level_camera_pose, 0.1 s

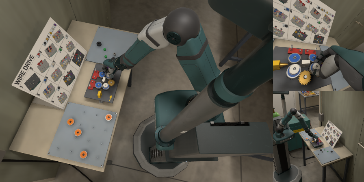R -118 870 475, -13 97 -18, -65 6 76, 21, tips 13 28 124, 25 62 125, 8 65 125. Base. Camera 1827, 4 92 39, 100 -5 0
R470717369487597482435506576021t500500500i500500500m500500500 B500500500

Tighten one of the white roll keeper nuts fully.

R471718369487597481435506576033t501493500i500510500m500509501
